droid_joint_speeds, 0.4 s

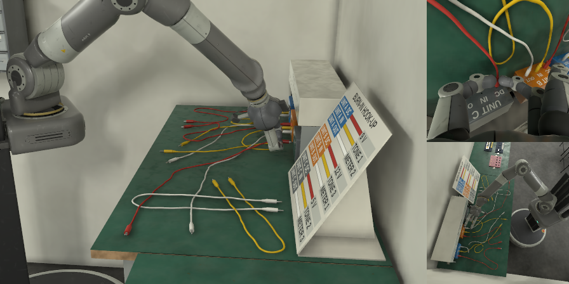R joints 58 49 42 99 -23 20 -74, 714 -217 32, 54 15 -83, 49 75 45, 3, tips 0 -15 158, 30 113 167, 0 11 162, -30 124 157. Torso joints 677. Base. Camera -120 -1391 560, 43 83 -35, 89 -46 0

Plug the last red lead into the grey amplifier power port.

[-0.01, 0.03, -0.01, -0.05, -0.01, 0.02, -0.01, 1.00, 0.000, 0.000, 0.000, 0.000, 0.000, 0.000, 0.000, 0.000, 0.000, 0.000, 0.000, 0.000, 0.000, 0.000, 0.000, 0.000]
